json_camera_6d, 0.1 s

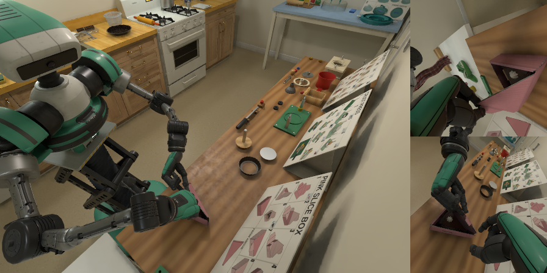R -73 232 604, -7 71 70, 69 -47 55, 12, tips 18 39 125, 15 87 126, 6 44 75, -10 40 66, -22 39 59. L -69 187 696, 57 80 -18, 81 -58 1, 0, tips 14 -41 124, 17 -51 125, 6 -45 63, -10 -43 56, -22 -42 51. Base. Camera 1658, -2 -69 -72
{"right": {"position": [-0.073, 0.232, 0.604], "rotation": [-0.725, -0.517, 0.455, 0.686, -0.475, 0.552], "gripper": 0.012, "thumb": [0.018, 0.039, 0.125], "index": [0.015, 0.087, 0.126], "middle": [0.006, 0.044, 0.075], "ring": [-0.010, 0.040, 0.066], "little": [-0.022, 0.039, 0.059]}, "left": {"position": [-0.069, 0.187, 0.696], "rotation": [0.093, 0.149, 0.984, 0.814, -0.581, 0.011], "gripper": 0.000, "thumb": [0.014, -0.041, 0.124], "index": [0.017, -0.051, 0.125], "middle": [0.006, -0.045, 0.063], "ring": [-0.010, -0.043, 0.056], "little": [-0.022, -0.042, 0.051]}, "base": [0.000, 0.000, 0.000]}

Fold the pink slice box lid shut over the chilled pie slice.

{"right": {"position": [-0.066, 0.236, 0.596], "rotation": [-0.807, -0.427, 0.408, 0.584, -0.476, 0.658], "gripper": 0.011, "thumb": [0.018, 0.039, 0.125], "index": [0.015, 0.087, 0.126], "middle": [0.006, 0.044, 0.075], "ring": [-0.010, 0.040, 0.067], "little": [-0.021, 0.039, 0.059]}, "left": {"position": [-0.081, 0.200, 0.700], "rotation": [0.193, 0.064, 0.979, 0.754, -0.648, -0.107], "gripper": 0.000, "thumb": [0.023, -0.074, 0.106], "index": [0.024, -0.018, 0.107], "middle": [0.006, -0.045, 0.063], "ring": [-0.010, -0.043, 0.055], "little": [-0.021, -0.041, 0.052]}, "base": [0.000, 0.000, 0.000]}
